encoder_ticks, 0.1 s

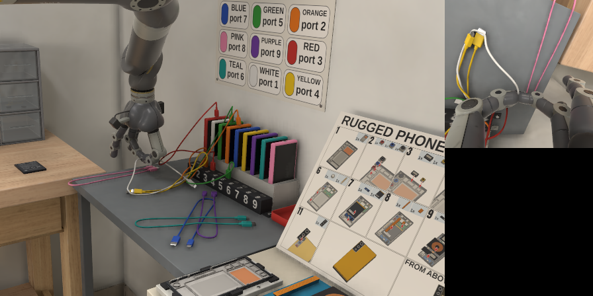R joints 38 84 61 91 110 -60 166, 683 63 49, 15 11 -98, 14 98 14, 0, tips 0 -12 157, 30 95 176, 0 6 160, -30 94 176. Torso joints 917. Base. Camera -263 -810 473, 80 53 -29, 56 -83 4
2477,3004,2747,3079,3295,1369,3936,0,0,-12,157,30,95,176,0,6,160,-30,94,176,917,0,0,2048

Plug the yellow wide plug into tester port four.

2460,3003,2747,3070,3299,1369,3942,0,0,-3,152,30,95,176,0,-8,151,-30,95,176,917,0,0,2048
